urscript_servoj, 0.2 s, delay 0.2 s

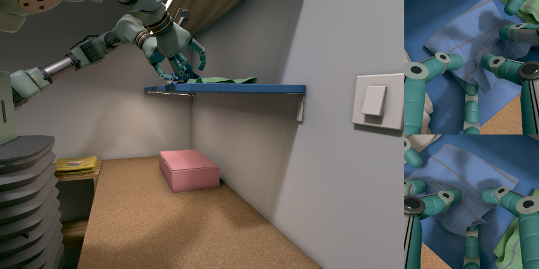R joints 126 33 -102 92 -97 57 -48, 628 -64 446, 63 48 -61, 28 -87 -40, 29, tips 0 -22 147, 19 11 147, -19 11 147. L joints 124 30 -98 95 -104 61 -41, 612 24 446, 63 -48 -61, -28 -88 39, 25, tips 0 21 146, 18 -10 146, -18 -10 146. Torso joints 315. Base. Camera 423 -797 385, 30 94 -17, 95 -30 1
servoj([2.1989, 0.5840, -1.7824, 1.6068, -1.6873, 0.9916, -0.8382]) # right
rq_move(204) # right
set_thumb([0.000, -0.022, 0.147]) # right
set_index([0.019, 0.011, 0.147]) # right
set_middle([-0.019, 0.011, 0.147]) # right
servoj([2.1689, 0.5206, -1.7048, 1.6495, -1.8141, 1.0605, -0.7135]) # left
rq_move(210) # left
set_thumb([0.000, 0.021, 0.146]) # left
set_index([0.018, -0.010, 0.146]) # left
set_middle([-0.018, -0.010, 0.146]) # left
set_torso([0.315])
set_base([0.000, 0.000, 0.0000])

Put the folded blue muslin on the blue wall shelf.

servoj([2.2176, 0.6296, -1.7818, 1.6595, -1.6900, 1.0037, -0.8345]) # right
rq_move(189) # right
set_thumb([0.000, -0.027, 0.147]) # right
set_index([0.023, 0.013, 0.147]) # right
set_middle([-0.024, 0.013, 0.147]) # right
servoj([2.1838, 0.5577, -1.7021, 1.6913, -1.8114, 1.0721, -0.7131]) # left
rq_move(194) # left
set_thumb([0.000, 0.026, 0.146]) # left
set_index([0.022, -0.013, 0.146]) # left
set_middle([-0.022, -0.013, 0.146]) # left
